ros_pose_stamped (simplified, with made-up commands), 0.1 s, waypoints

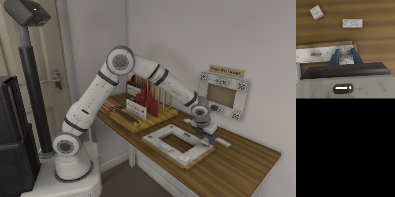R 682 -69 52, 39 18 -90, 42 -91 0, 39. Base. Camera 184 -736 564, 26 89 -36, 96 -28 2
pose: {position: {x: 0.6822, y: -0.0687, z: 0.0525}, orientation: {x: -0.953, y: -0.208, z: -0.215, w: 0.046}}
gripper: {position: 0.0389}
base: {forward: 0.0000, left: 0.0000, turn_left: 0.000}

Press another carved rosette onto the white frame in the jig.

pose: {position: {x: 0.6841, y: -0.0681, z: 0.0213}, orientation: {x: -0.951, y: -0.212, z: -0.218, w: 0.051}}
gripper: {position: 0.0000}
base: {forward: -0.0003, left: 0.0000, turn_left: 0.000}
